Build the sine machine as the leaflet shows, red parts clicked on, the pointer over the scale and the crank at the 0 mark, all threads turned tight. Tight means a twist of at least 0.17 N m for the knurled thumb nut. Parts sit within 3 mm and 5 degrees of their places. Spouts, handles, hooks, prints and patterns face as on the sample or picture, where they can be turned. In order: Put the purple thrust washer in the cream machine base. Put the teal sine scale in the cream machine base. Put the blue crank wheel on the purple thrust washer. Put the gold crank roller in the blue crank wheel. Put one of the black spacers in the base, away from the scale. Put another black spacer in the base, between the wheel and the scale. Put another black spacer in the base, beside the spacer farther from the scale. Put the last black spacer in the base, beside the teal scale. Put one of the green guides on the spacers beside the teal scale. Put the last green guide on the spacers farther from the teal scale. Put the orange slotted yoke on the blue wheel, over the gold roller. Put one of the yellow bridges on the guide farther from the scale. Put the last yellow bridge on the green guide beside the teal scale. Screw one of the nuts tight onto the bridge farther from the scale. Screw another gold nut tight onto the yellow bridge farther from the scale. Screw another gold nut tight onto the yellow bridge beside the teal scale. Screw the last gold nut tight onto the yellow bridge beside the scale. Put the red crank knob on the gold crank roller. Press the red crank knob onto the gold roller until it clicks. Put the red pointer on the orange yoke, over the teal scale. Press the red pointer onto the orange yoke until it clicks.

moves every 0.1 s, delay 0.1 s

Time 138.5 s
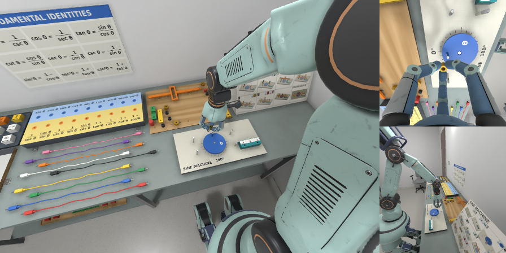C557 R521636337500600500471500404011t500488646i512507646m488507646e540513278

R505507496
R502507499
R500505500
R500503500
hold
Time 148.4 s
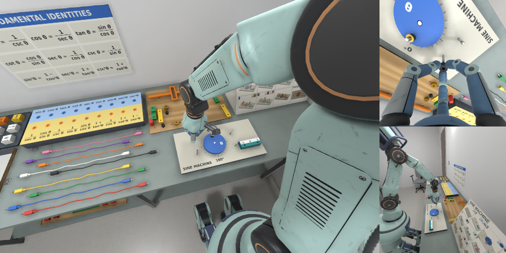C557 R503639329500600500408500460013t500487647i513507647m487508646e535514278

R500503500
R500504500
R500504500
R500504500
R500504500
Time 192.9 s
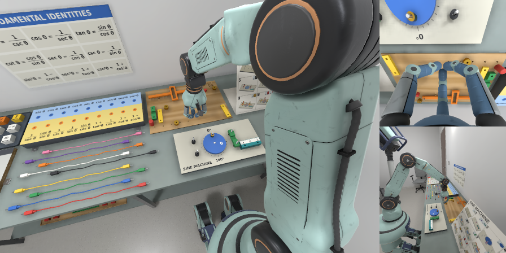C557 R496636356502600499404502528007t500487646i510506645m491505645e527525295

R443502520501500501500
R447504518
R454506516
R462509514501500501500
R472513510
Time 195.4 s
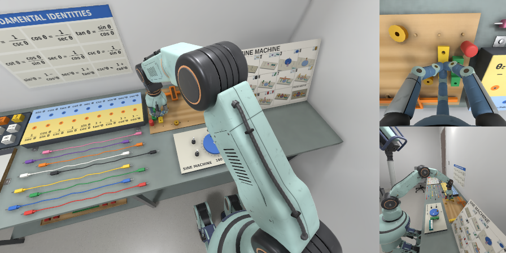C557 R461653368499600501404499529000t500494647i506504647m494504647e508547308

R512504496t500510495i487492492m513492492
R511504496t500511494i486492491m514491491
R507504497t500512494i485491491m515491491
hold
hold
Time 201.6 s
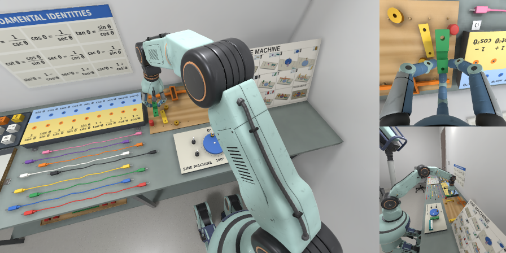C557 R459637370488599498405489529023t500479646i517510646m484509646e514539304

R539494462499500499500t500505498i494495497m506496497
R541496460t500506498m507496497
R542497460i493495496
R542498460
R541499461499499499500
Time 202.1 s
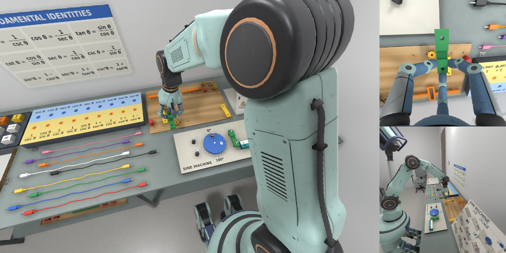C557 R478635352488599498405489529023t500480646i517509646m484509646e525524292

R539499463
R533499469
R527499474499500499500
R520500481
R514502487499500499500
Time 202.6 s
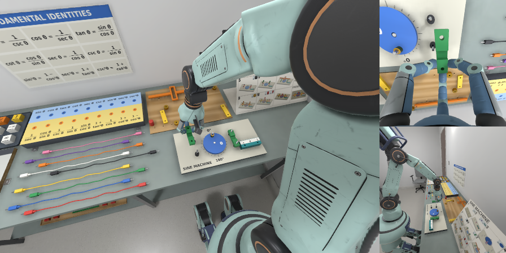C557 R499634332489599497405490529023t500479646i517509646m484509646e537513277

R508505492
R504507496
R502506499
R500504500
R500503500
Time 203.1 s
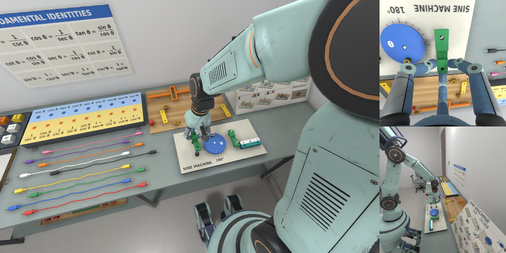C557 R502636329489599496405491529023t500479646i517509646m484509646e538512276

hold
hold
hold
Rt500507497m506495497
hold
hold
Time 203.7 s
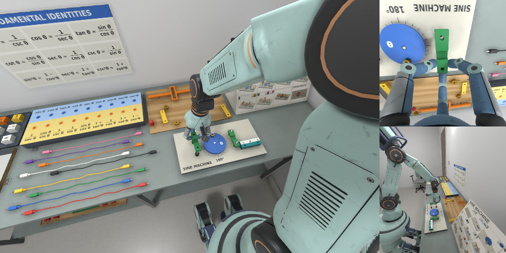C557 R502637329489599496405491529022t500480646i517509646m484509646e537513277

R499503500500500498500
R499506500500500496500t500506498i495495498m505497498
R500506500t500505498i496496498m504498498
R500505500
R500504500
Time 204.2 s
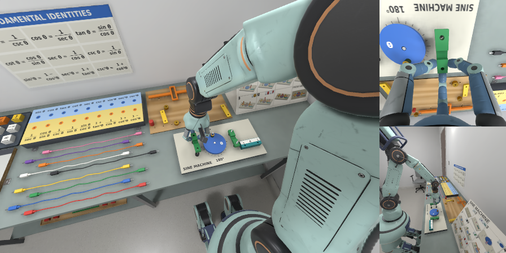C557 R502640329493600496404494529023t500479646i517509646m484509646e536514279

R500504500
R500504500
R500503500
R500502500
hold
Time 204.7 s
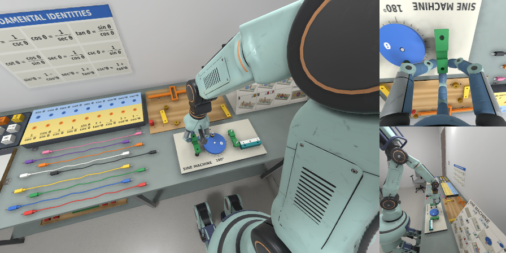C557 R502641329493600496404494529023t500479646i517509646m484509646e535514280

hold
hold
R500504500500501500500
R500508499m503497499
R500511500
R500513500
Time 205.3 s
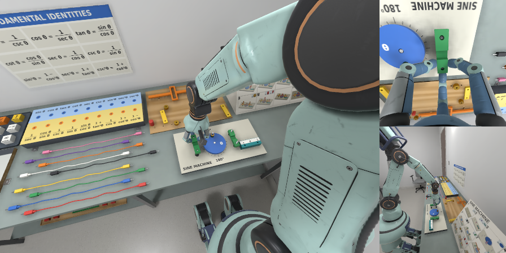C557 R502643329493600496405494530023t500479646i517509646m484509646e535515281

R501511500
R500507500
R500504500
R500503500t500504498i496497498
Rt500501500i499499500m501499500
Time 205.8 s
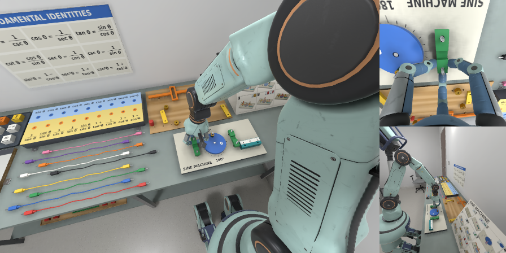C557 R502648329493600496405494530023t500479646i517509646m483509646e533517284

R500500500500501499500t500499500i501501500m499501500
Rt500497500i503502500m497502500
Rt500495500i504502500m495503500
Ri504502500m496502500
Rt500498500i503502500m496502500
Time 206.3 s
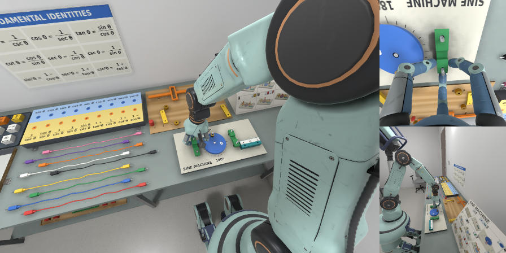C557 R502648329494600497405495530029t500476646i519511646m481510646e533517284

R500499500
R500495500i501501500m498501500
R500490500i501501500m499501500
R500482499t500499500
R500476500
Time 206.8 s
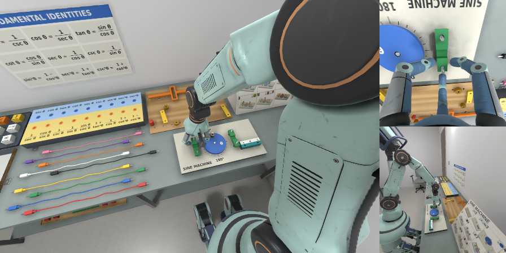C557 R502645329494600496405495530036t500474646i523513646m477513647e535515281

R500477500
R500483500
R500491500
hold
hold
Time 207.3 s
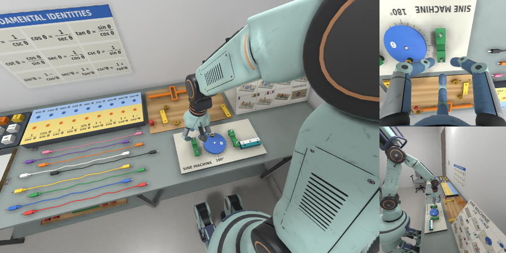C557 R502636329494600497405495530037t500473646i523513646m477513647e537513277

hold
R500500500t500497501i502502501m498502501
Rt500484504i514508504m486508504
Rt500468505i531518504m469518504
Rt500453500i541524500m459524500
Rt500463497i536521496m464521496
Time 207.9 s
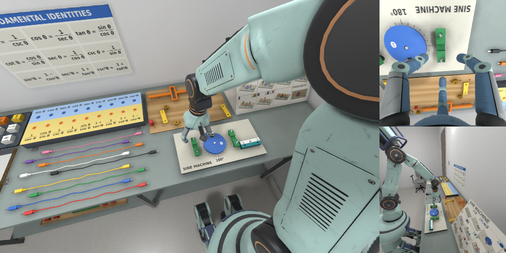C557 R502636329494600496405495530081t500451651i542524651m458524651e537513277

Rt500476495
Rt500490497
hold
hold
Rt500499500
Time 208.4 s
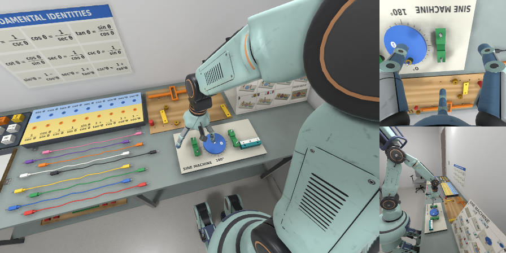C557 R502636329494600496405495530142t500419647i571541647m429541647e537513277

Rt500503500i497498500m503498500
R499498505500501500500t500513500i490494500m510494500
R497497511500502500500t500512500i490494500m510494500
R493498521500503500500t500510500i490494500m509495500
R489500531500505499500t500506500i491494500m509495500
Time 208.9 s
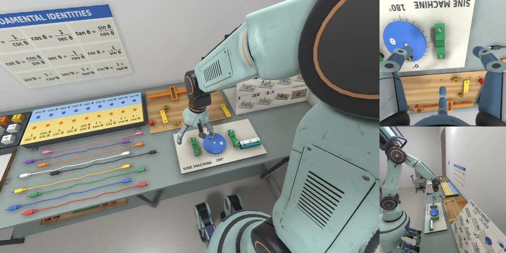C557 R501636332494600497405495532125t500430647i561535647m439535647e536513278

R486501542500507499500t500505500i490494500m510495500
R484502550500508499500t500505500i490495500m509495500
R482503556501508499500t500506500i490495500m509495500
R481503559501508498500t500507500i490494500m509494500
R480503562501509498500t500508500i490494500m509494500
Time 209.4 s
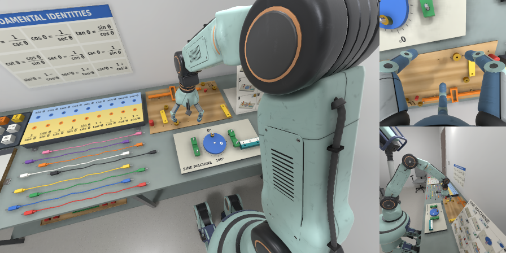C557 R492637361496600497411498546096t500440647i546527647m453527647e527527298

R481503561501509499500t500508500i490494497m510494499
R482503559502509499500t500509499i490494492m510494494
R482504555502508499500t500508500i496498497m509495492
R483506550502508499500t500508499i496498494m505497494
R485508544502507499500t500512493i498499497m502499496
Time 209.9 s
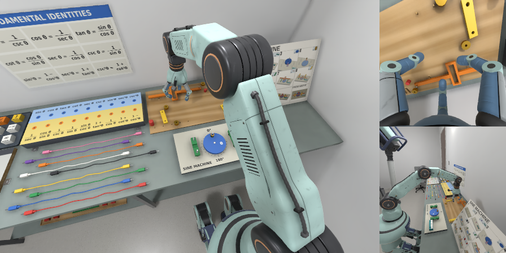C557 R482639392499600498420500560067t500452647i534520642m467519640e518553317

R489511533501505500500t500507496i498499499m501499499
R493514522501504500500t500504501i494497498m506497498
R496514513t500502499i500500499m500500499
R497513507501501500500t500503498i499499499m502499499
R498510503t500506496i497498499m503498499
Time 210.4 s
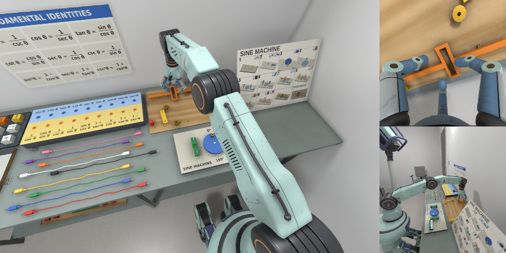C557 R478645403500600499424500565056t500462642i530518638m470517638e514574325

R499507501t500501496i502501500m498501500
R500503501t500499498i502501500
Rt500499498m497502501
R500500500
hold
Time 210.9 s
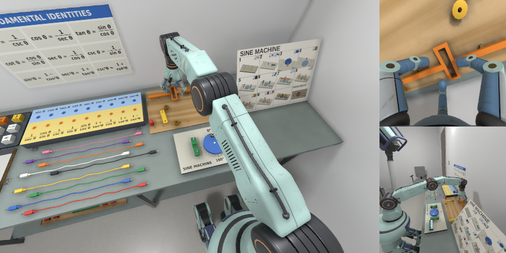C557 R478648403500600499424500565057t500463638i532518638m468518638e514576325

hold
R499506501
R498511501501500500500
R498514501
R500513500
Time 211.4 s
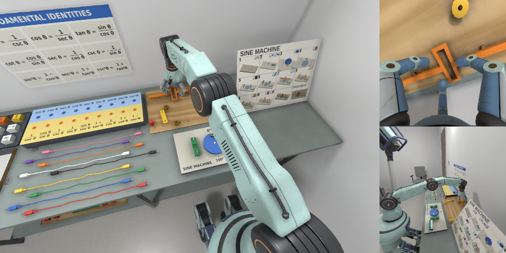C557 R477650404500600500424499565057t500463638i532518638m468518638e514577325

R500512500
R500509500t500502498i496498494m504498494
R500507500t500506494
R500505500t500505495i496498495m504498495
R500503500i498499499
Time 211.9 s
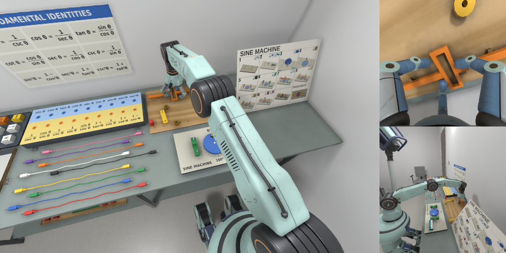C557 R477656404500600500424499565049t500467635i528516633m472516633e514579326

R500503500i500499500m502499500
R500503500
R500503500t500499502i498499499m502499499
Rt500500503i494497498m505497498
Rt500502502i493496497m506497497
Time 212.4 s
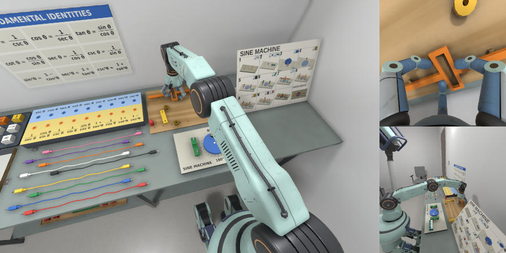C557 R477657404499600501424499565047t500468634i528516632m473515632e514579326

Rt500504498i492496497m508496497
Rt500504497i491496497m509497497
Rt500506495i488495497m512496497
Rt500505496i487495496m512496496
Rt500505497m513496496
Ri485495495m513496495
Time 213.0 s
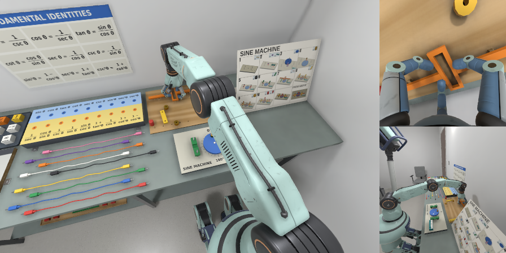C557 R477657404499600501424499565041t500473632i527513632m474512632e514579326

Rt500505498i484494494m514496494
hold
hold
R500498500
R500493499i483495493
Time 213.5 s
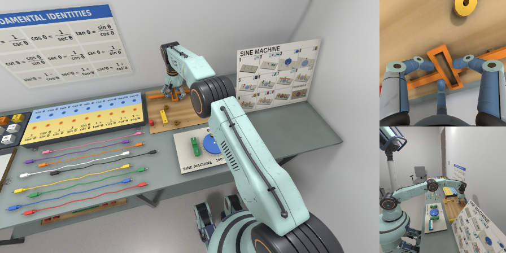C557 R477657404499600500424499565040t500474632i527513632m475510632e514579326

R503485495t500503499m514499494
R507478489499500499500i483494492
R514474479
R519473470498501500500i483494491m514500494
R525475460497501500500
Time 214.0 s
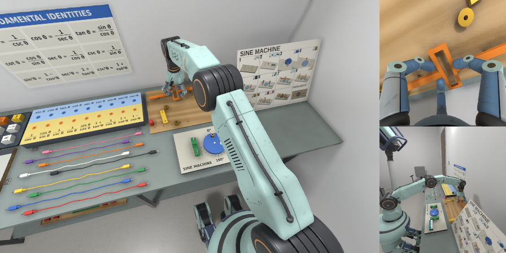C557 R482647397500600499424501565038t500475631i527513633m476509632e518558320

R530480453497500499500m514501494
R533486448497500499500t500501500
R534491447496500499500i483493490m515501493
R535495446496500499500
R535497446496500499500
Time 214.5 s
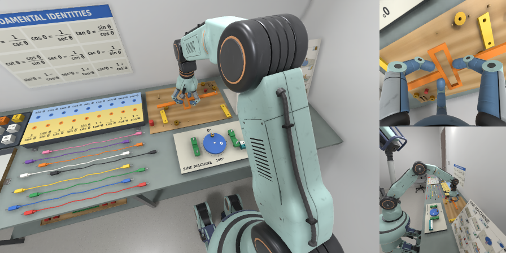C557 R499639371501600495424504565038t500475632i527513633m476509632e529530302

R535497445496501499500
R534497445496501499500t500501500m515501493
R533498447496500499500
R531498451496500499500m515502493
R528498457497500499500i482493489
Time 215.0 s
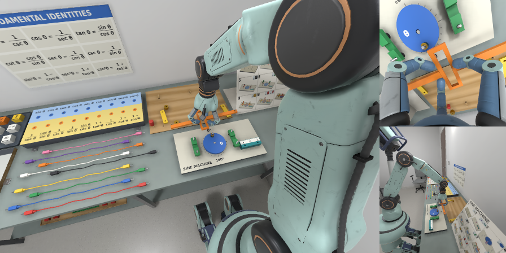C557 R517637341501599489425508565038t500475632i528513633m476509632e538516284

R524499464497500499500
R517500474
R511502483498500499500
R506505490t500500501
R504507495
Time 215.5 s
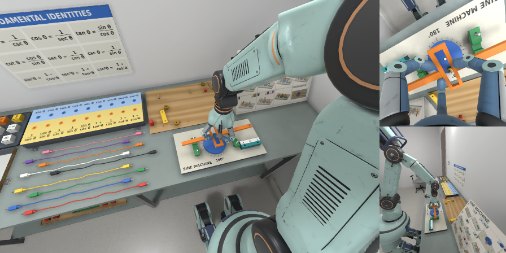C557 R527637326502599486425511565038t500475632i528512633m477510632e542512277

R502506498
R500504500t500501500i481494489
R500503500
hold
hold
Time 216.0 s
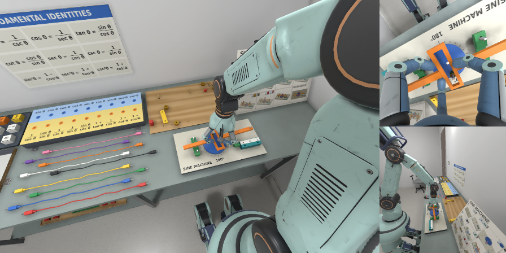C557 R528640325503599485425512565038t500474633i528512633m477510632e541513278

hold
R500502502497501501500
R500504503494502502500m514501494
R501505503493502503500i481495489
R501504502494502503500
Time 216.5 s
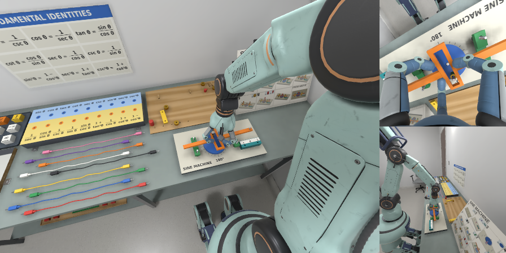C557 R528641325500598480426514566038t500474633i528512633m477510632e541514281

R501506501496501502500
R500507500
R500506500
R500503500
hold
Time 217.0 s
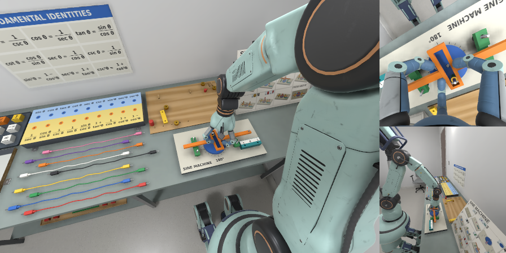C557 R528644326498597475426515566038t500474633i528512633m477510632e541517286

hold
hold
R500503500499500501500
R500505500
R501507501501500501500
R500507500503500501500
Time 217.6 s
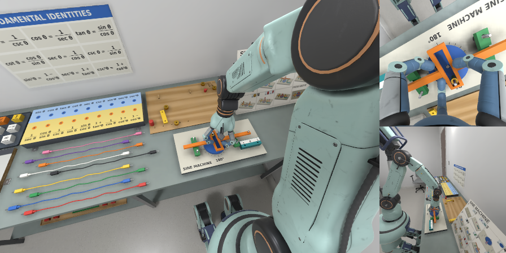C557 R528646326497597475426515566038t500474633i528512633m477510632e541517287

R500505501503500501500
R499503502504500501500
R500503501507500502500
R501504499509500502500
R501505498511500502500
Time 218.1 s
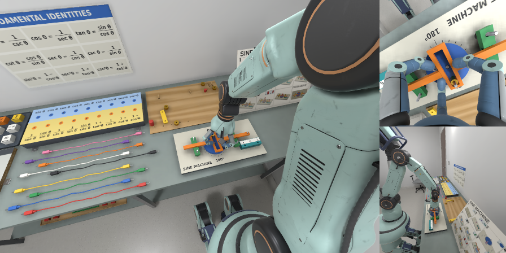C557 R528649326494599486426505567038t500474633i528512633m477510632e541516285

R500505497511500503500
hold
R501500499502500500500
hold
hold
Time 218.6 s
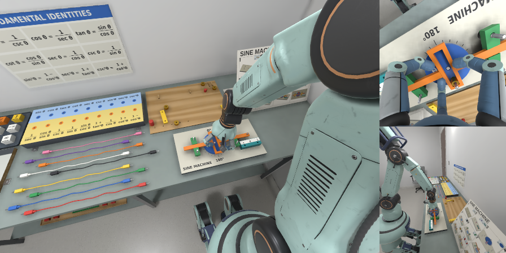C557 R528650326492600496426496567038t500474633i528512633m477510632e542514282

Ri486495492m511501495
R500499500t500500499i495499498m504500499
R500497500t500499500i501500500m499501500
R500496500t500496500i503502501m497502500
R500495500t500494501i505503504m495503500
R500495500t500492505i506505506m491506506
Rt500493505i503504504m493506506
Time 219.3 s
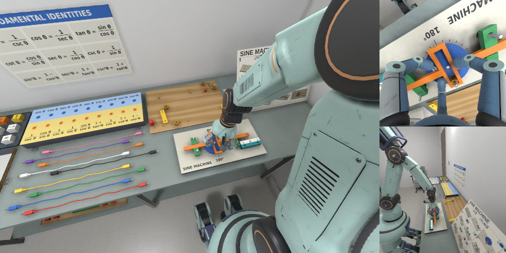C557 R528648326492600496426497567047t500470633i531514636m474512632e542513280

Rt500495504i500503502
hold
Rm500501501
R500499500
R500496500
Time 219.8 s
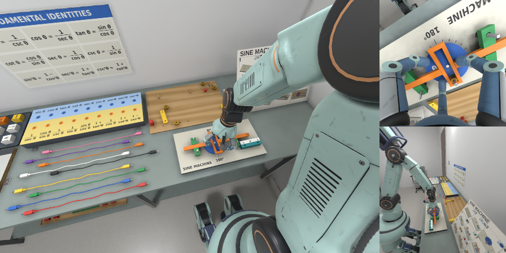C557 R528648326492600496426497567057t500464638i533518639m468518638e542513280

R499492501t500499501
R495487503500503500500
R489483506500506500500t500502498i495498494m504498494
R480484512499510499500t500505494
R471487518499513498500m504498495
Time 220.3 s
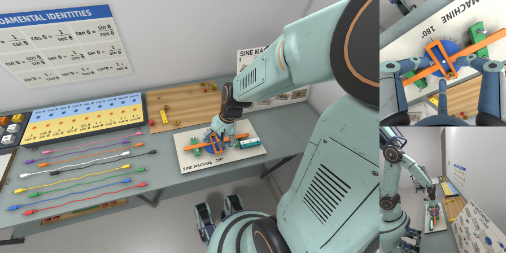C557 R525642328492600496430497572053t500464638i530517636m470517636e542512276

R461492524499518498500i498499498
R454496528500521498500
R449499531500522498500t500501500
R448501532500522498500t500500503i496498499m504498499
R448502532500522499500t500499502i499500500m501500500
